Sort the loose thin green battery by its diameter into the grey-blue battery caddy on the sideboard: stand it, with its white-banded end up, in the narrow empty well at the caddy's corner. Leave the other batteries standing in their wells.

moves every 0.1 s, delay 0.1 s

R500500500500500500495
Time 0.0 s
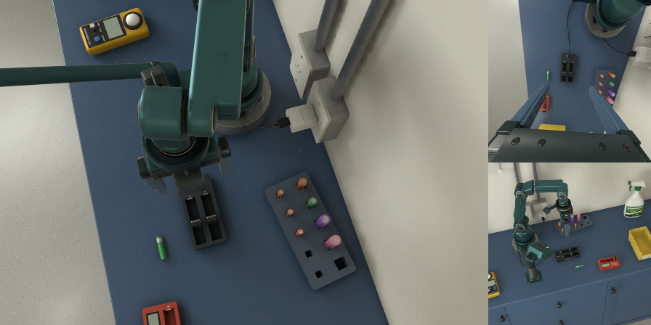C574 R481657290500600500596500528080

R496507497498500499500
R490517492494500498486
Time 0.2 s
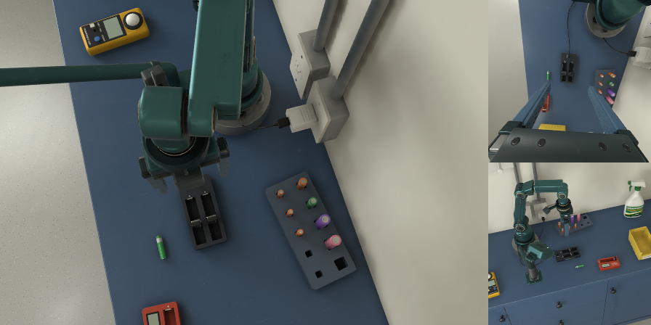C574 R481657290500600500596500528075

R485528488491500497500
R481536485488500497485
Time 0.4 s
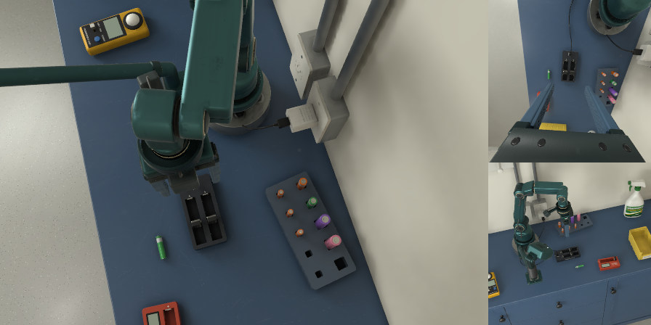C574 R479660289502600496596500528062

R479541484487500497500
R478544483487500497488
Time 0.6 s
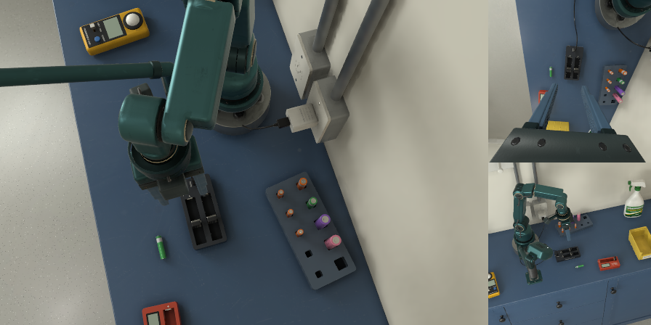C574 R476667286504599489596499528047

R478547483487500497500
R478550483487500497495
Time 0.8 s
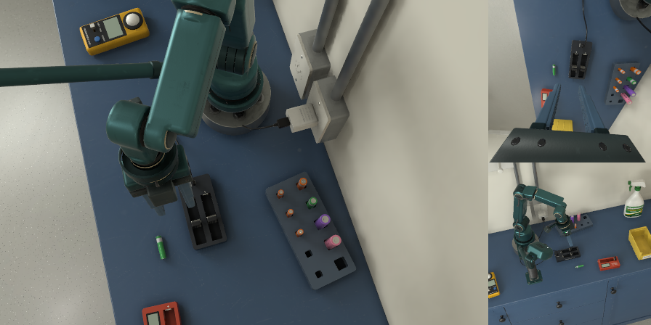C574 R472675283506598481596499528035

R478552483487500497500
R478554483487500497500
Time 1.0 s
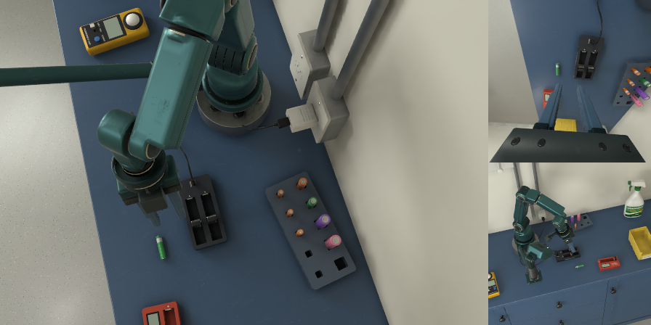C574 R468684280509596473596499529030

R479552485488500497500
R482546488489501498500
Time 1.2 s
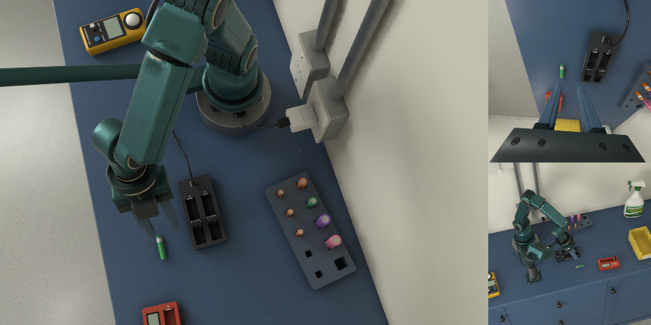C574 R465694277511593466596499529030

R487532492
R493517496496500500500
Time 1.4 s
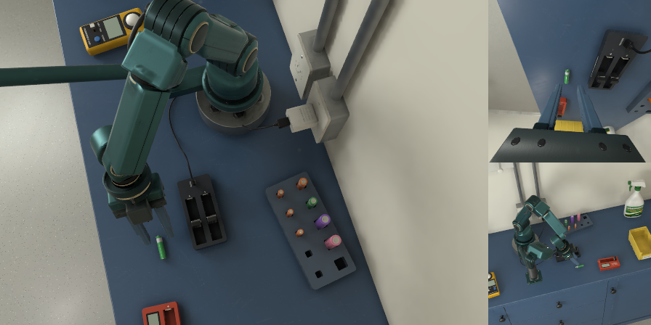C574 R462702275513591460596499528030

hold
hold
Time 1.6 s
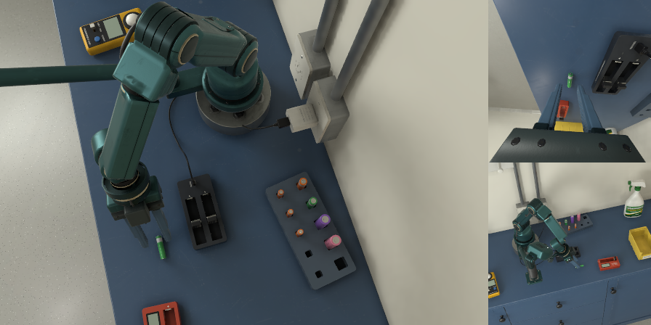C574 R461705274513590458596500528030

hold
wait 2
R500507500
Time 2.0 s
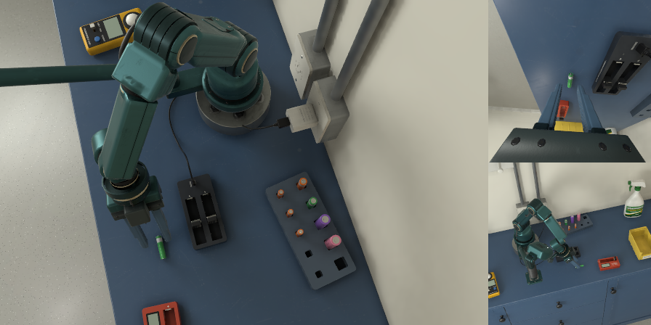C574 R461705274513590458596500529030

R501515500
R501519500
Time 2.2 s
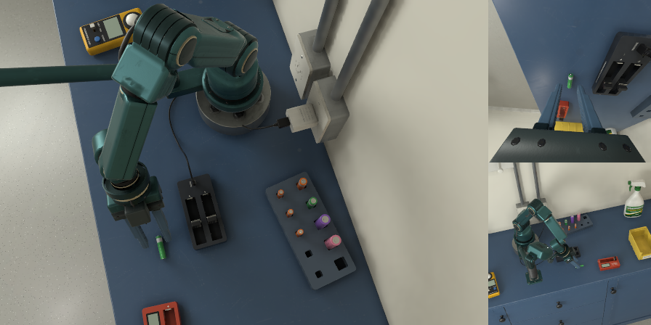C574 R461706274513590458596500529030

R500517500
R499512500
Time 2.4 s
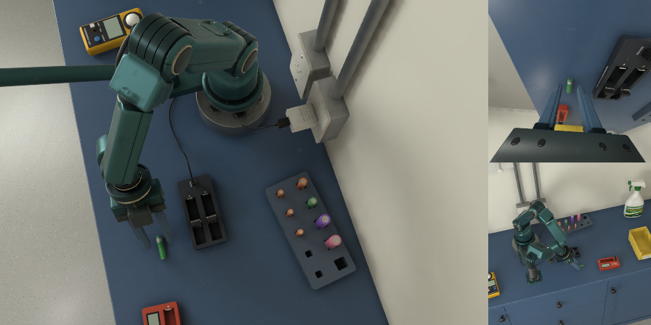C574 R461709274513590458596500529030

R500507500
hold
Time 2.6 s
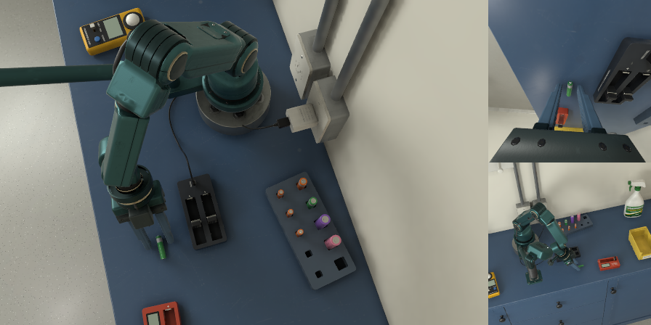C574 R461712274513590458596500529030

hold
hold
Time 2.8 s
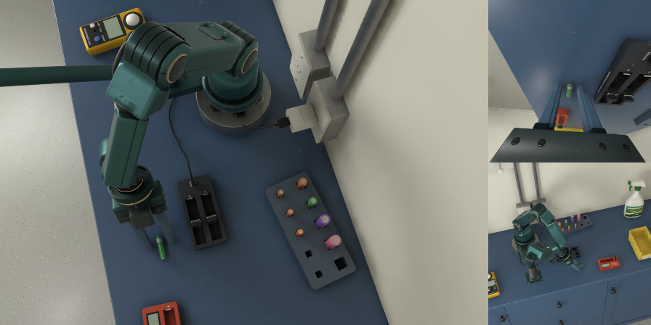C574 R461712274513590458596500529030

R500500500500500500470
hold
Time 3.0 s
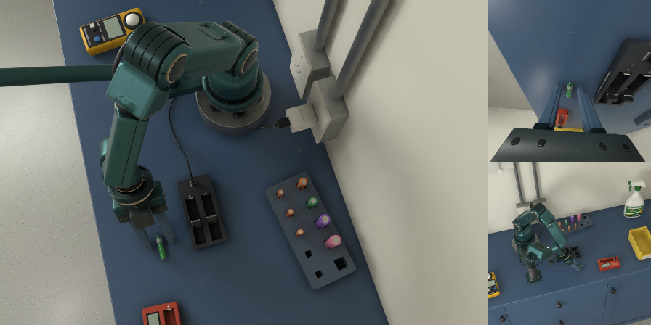C574 R461712274513590458596500529025

hold
hold
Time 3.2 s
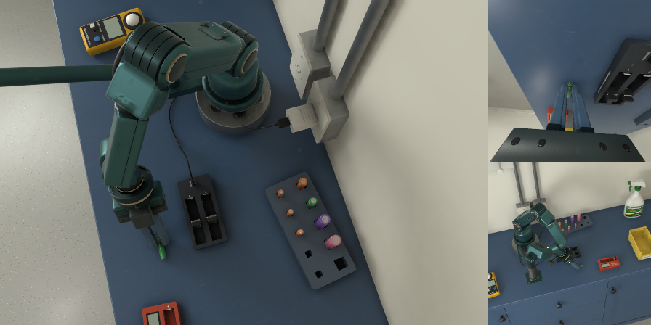C574 R461712274513590458596500529009

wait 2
R500491500502502498500
R500481500504504497500
R501473499507508494500
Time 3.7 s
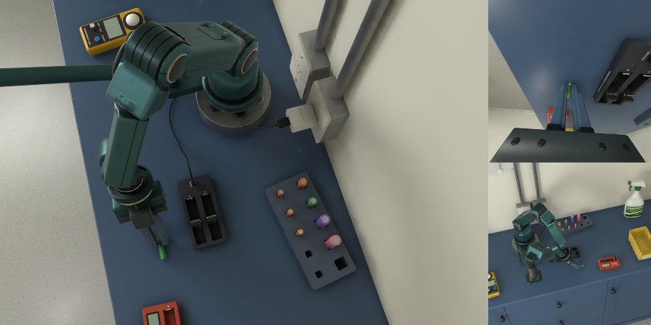C574 R461711274513590458596499528009

R504470499509511491500
R507469498512514489500
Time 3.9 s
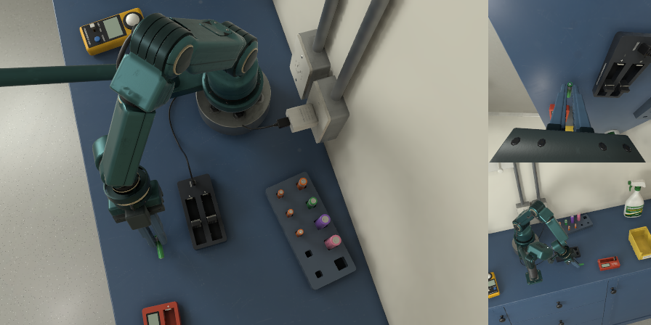C574 R461707274514591461597495524009

R512470498513515488500
R517473497514516488500
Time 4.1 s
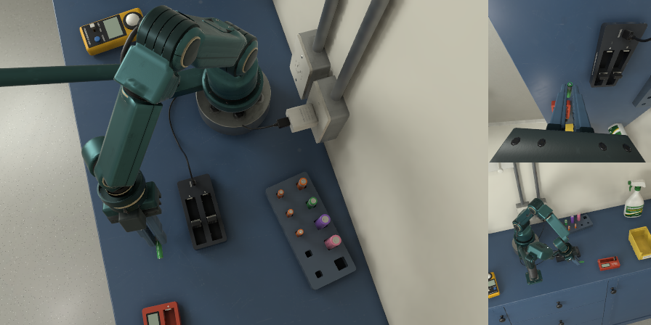C574 R462701274517592466598488516009

R523477496513516488500
R528483494513516487500
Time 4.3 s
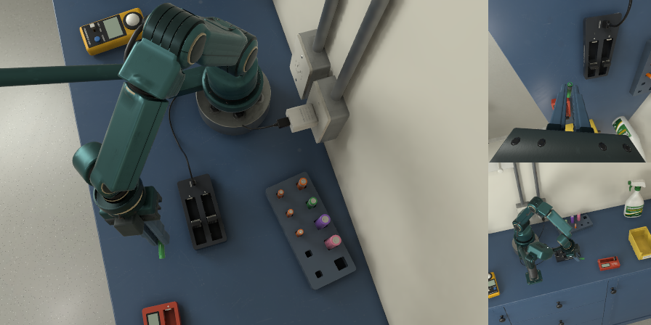C574 R465696273521594472598480505009

R531488493514515487500
R533494493514515487500
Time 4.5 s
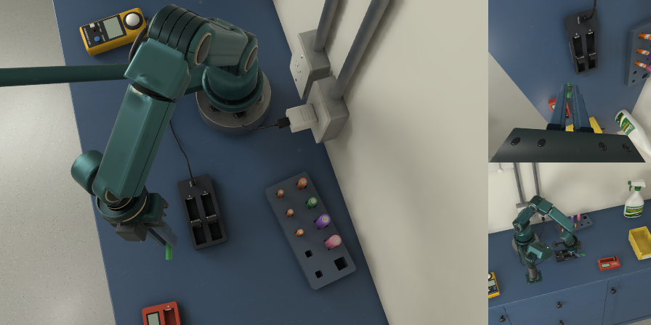C574 R469692272525594478596473494009

R533497493514515487500
R533500494513516487500
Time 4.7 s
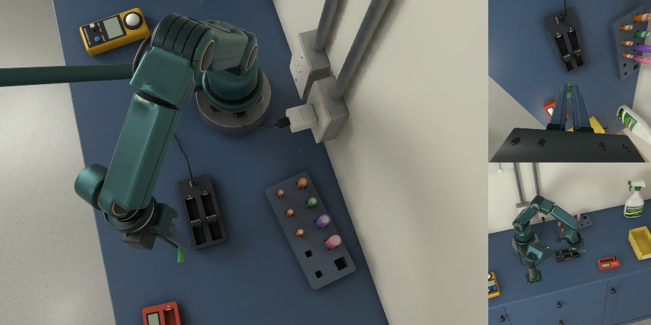C574 R475691271531594484593467482009

R533501493514515487500
R533501493514515488500
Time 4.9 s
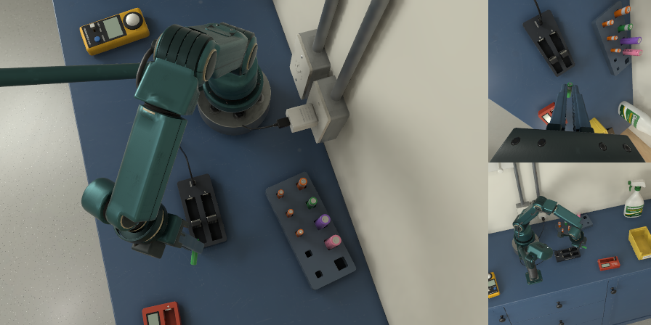C574 R481691270536592488588462471009

R534500493514515488500
R534500494514515488500
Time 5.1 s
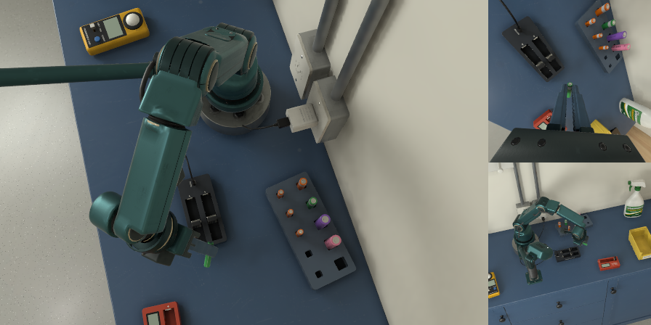C574 R487691269542590493581459459009

R533500494514515488500
R533500493514515487500
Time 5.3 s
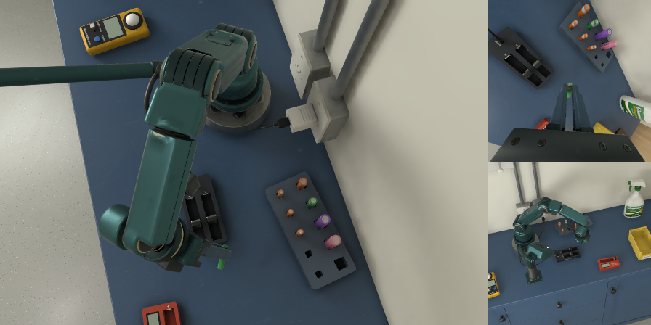C574 R493691267548588496574457448009

R533500493514515487500
R533500493514515488500
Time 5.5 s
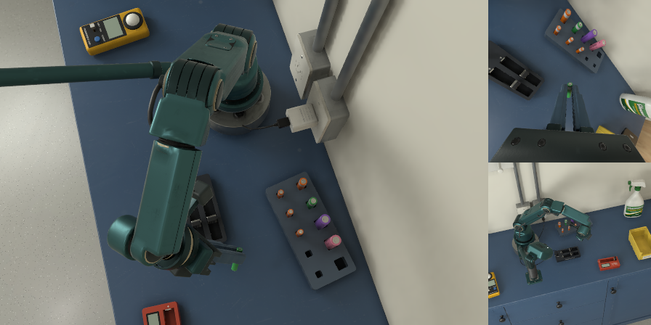C574 R499691266554584499565457438009

R533500494514515488500
R533500494514515488500
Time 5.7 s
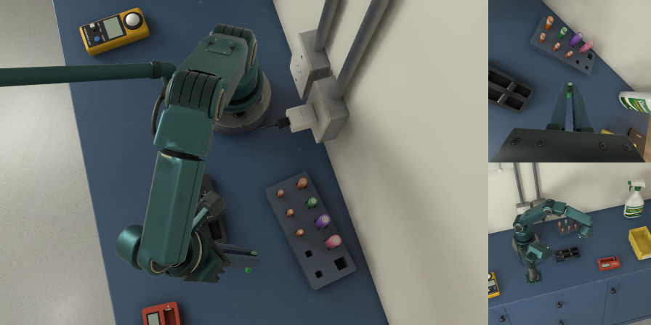C574 R505691265561580501556458428009

R533500494514515488500
R534500493515515488500
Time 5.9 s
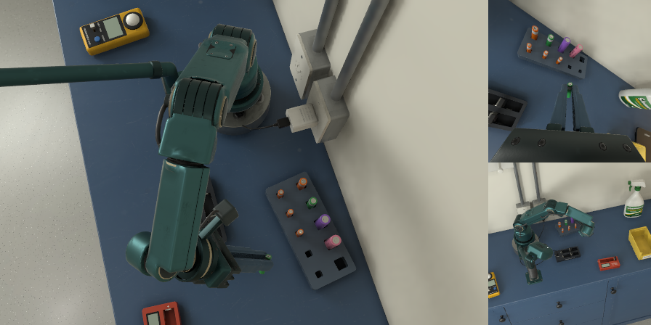C574 R511691264566575502546461420009

R533501493515514488500
R532502494515514488500
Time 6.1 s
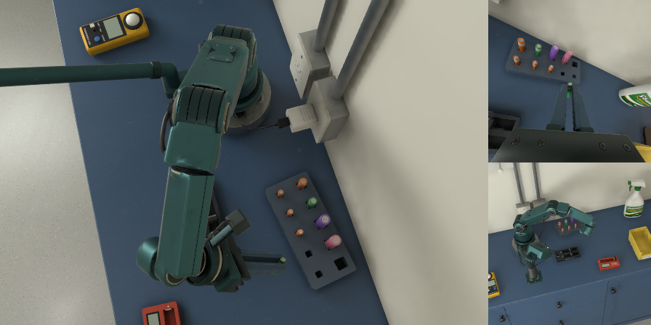C574 R517691263572570502536466413009

R529503495514515488500
R526506495515515488500
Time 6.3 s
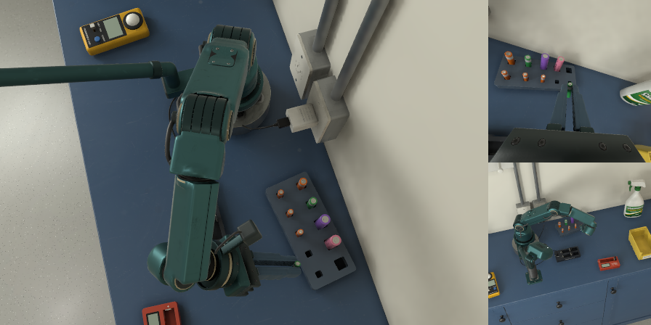C574 R523692262577564502526472407009

R522508495515515488500
R518511496515514489500
